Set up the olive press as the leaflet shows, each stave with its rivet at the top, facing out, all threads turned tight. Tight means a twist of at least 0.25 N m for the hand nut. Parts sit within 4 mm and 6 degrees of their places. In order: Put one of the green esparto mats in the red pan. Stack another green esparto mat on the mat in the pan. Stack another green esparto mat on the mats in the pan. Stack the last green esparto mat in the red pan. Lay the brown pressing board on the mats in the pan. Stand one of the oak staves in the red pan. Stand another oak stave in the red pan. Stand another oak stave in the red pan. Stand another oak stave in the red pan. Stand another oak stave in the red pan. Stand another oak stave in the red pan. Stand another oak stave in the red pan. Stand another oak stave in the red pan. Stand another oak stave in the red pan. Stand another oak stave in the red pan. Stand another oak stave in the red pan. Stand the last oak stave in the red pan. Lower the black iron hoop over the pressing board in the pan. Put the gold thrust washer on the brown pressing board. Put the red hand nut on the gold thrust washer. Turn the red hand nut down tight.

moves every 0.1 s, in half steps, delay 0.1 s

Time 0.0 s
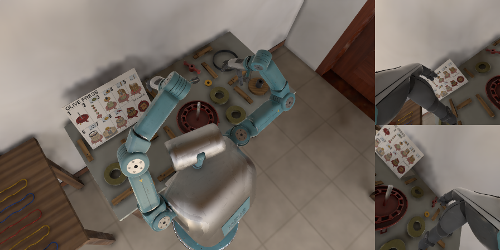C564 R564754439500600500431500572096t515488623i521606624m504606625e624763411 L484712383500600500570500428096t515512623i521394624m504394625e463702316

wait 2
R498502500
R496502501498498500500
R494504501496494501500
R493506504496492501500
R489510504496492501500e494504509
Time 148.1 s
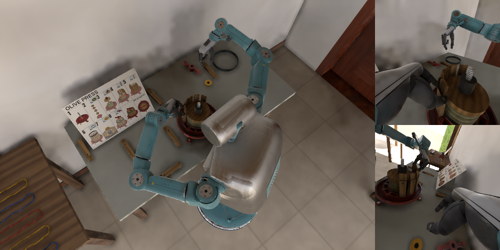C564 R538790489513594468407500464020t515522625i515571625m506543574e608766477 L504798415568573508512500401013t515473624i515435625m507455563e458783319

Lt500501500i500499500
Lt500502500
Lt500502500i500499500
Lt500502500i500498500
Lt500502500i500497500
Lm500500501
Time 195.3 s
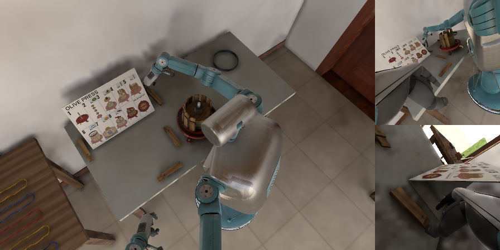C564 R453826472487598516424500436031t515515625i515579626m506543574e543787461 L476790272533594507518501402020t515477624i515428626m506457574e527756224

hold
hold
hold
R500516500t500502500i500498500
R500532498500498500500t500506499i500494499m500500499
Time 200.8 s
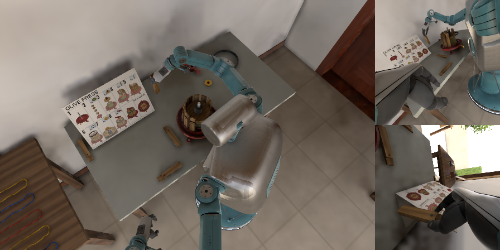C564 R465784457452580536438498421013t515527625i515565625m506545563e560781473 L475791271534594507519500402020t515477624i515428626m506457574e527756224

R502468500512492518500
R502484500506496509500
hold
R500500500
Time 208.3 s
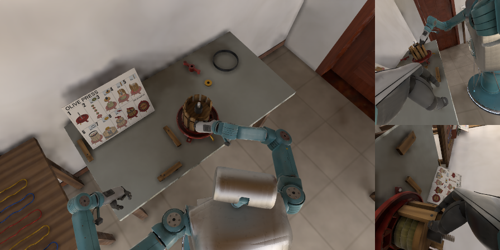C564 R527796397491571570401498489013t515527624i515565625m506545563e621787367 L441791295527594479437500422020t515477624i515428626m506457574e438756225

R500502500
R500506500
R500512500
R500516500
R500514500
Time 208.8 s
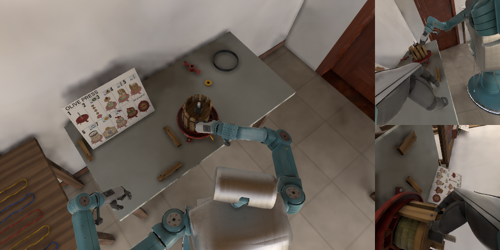C564 R527797397491571570401498489013t515527624i515565625m506545563e621788367 L441791295527594479437500422020t515477624i515428626m506457574e438756225

R500510500t500509498i501493498
Rt500503500i500498500
Rt500499500i500501500
Rt500499500i500501500
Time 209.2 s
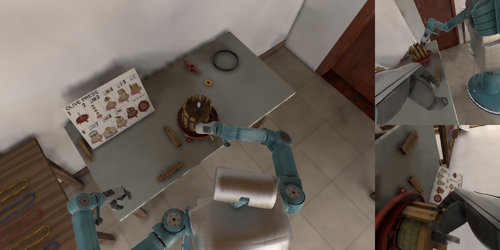C564 R527800397491571570401498489014t514527624i515566626m506545563e622789366 L441791295527594479437500422020t515477624i515428626m506457574e438756225

Rt500498500i500501500
Rt500498500i500502500
Rt500496500i500503500
Rt500498500i500503500m500500501
Rm500499504
hold
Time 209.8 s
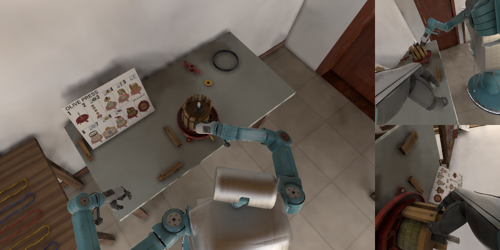C564 R527799397491571570401498489020t514522625i515570626m506545564e622789366 L441791295527594479437500422020t515477624i515428626m506457574e438756225

Rt501500500
hold
hold
R502496491
R504488479e501486504
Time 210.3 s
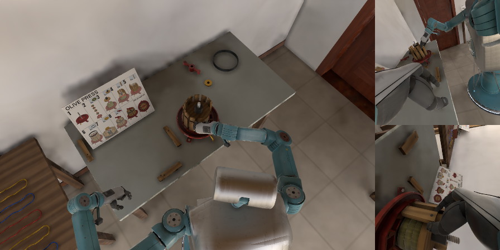C564 R527799396491571570401498489020t515522625i515571626m506544567e622789366 L441791295527594479437500422020t515477624i515428626m506457574e438756225

R503472467
R502458461500500498500m500500502
R498440460494504499500
R492432463487508499500t500499500i500502500m500501503
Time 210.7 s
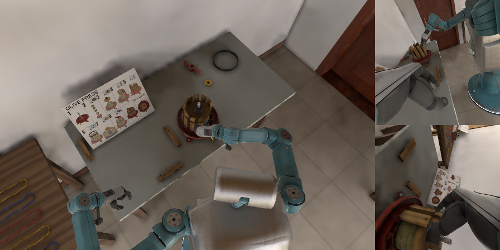C564 R527791388492572569400498490020t515522625i515571626m506544568e620783368 L441791295527594479437500422020t515477624i515428626m506457574e438756225

R476438464481516498500t500493500i500507500m500500502
R459452461475520497500i500507500m500500502
R448468456471522500500m500500502
R445480452470524502500m500499504e423458493
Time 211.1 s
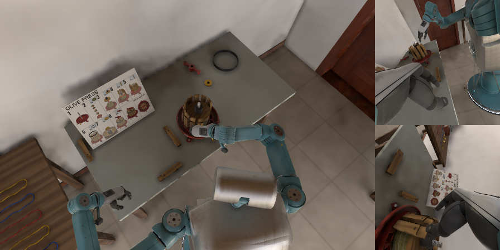C564 R522781381500581559400499502029t515517625i515577626m506544570e609776369 L440791295527594479437500422020t515477624i515428626m506457574e438756225

R443492451470524502500e432456489
R442500449470524504500e436468487
R442508449471524506500e444474485
R445514452471524508500e454470485
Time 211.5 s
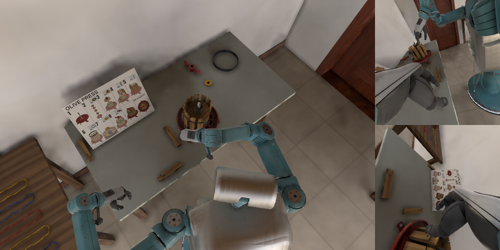C564 R510780369507592539402499520030t515516625i515578626m506543574e594768367 L441791295527594479437500422020t515477624i515428626m506457574e437756225

R447518452471522508500e462466485
R449524451471522510500e469470486
R450528455472522512500e473476487
R450532457472524512500e475482487
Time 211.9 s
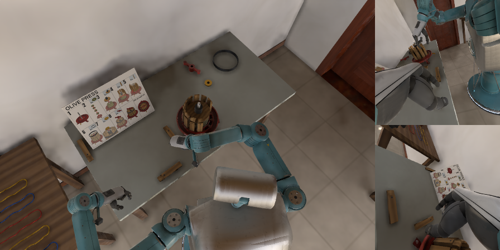C564 R499785358507598518407500536030t515516625i515578626m506543574e585761364 L440791295527594479437500422020t515477624i515428626m506457574e438756225

R452538457474524514500e477488488
R457544458475524515500e481492490
R461550461475522515500e486496493
R462552465475522517500e486498493
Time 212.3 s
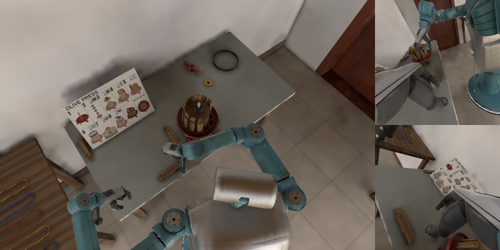C564 R488795347497600496415500553030t515516625i515578626m506543574e579758361 L441791295527594479437500422020t515477624i515428626m506457574e438756225

R467560470475524517500e493510497
R472564471475524519500e494534499
R476568474476524521500e496556503
R481572479478524521500e503572504
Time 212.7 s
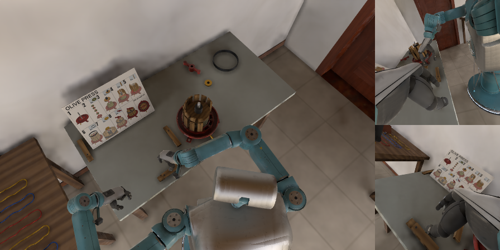C564 R482806341484597481425500566030t515516625i515578626m506543574e577761360 L441791295527594479437500422020t515477624i515428626m506457574e438756225

R487576486480524522500e511588502
R492576491480522522500
R497564495483518518500
R500546498488514513500e515562493
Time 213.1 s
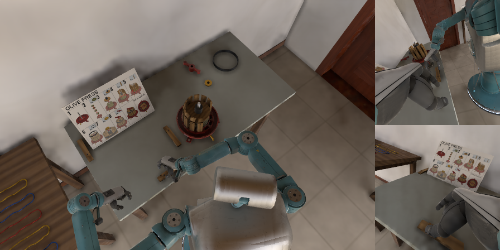C564 R478821338466589471436500577030t515516625i515578626m506543574e579777360 L441791295527594479437500422020t515477624i515428626m506457574e438756225

R500524498495508507500e509540494
hold
hold
hold
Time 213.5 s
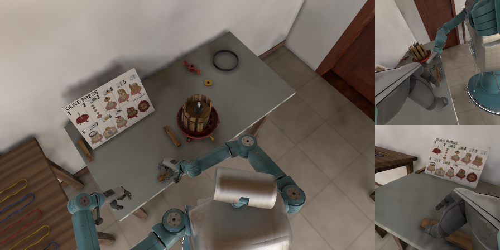C564 R478826338460587470440500580030t515516625i515578626m506543574e581786359 L441791295527594479437500422020t515477624i515428626m506457574e438756225

R500516500t500503500i500497500
R500532500t501506499i501493499m500500498e504534491
R500548500t500502500i500498500m500500501e507552484
R498554502500500502500t500505499i500495499m500500499e508558480
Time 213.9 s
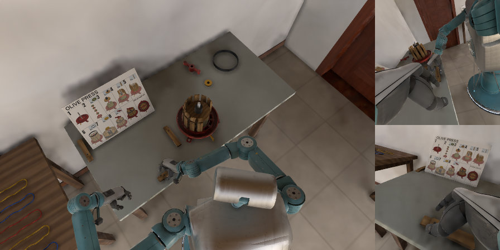C564 R478832338460587470440500580024t516520624i515574625m506543573e581792357 L441791295527594479437500422020t515477624i515428626m506457574e438756225

R498544502t499500500i500501500m500500501e509548482
R500528500e505534487
Re503518493
Rt500499500
